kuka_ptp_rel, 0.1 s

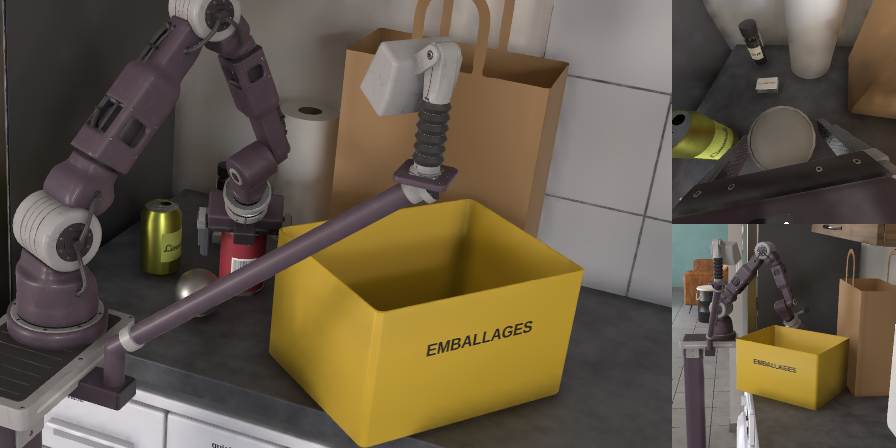R joints 27 34 -4 121 91 32 -138, 509 -82 61, 56 25 -79, 40 -92 0, 110. Camera -985 -723 844, 87 28 -41, 35 -93 10

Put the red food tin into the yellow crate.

GRIP(70.0)
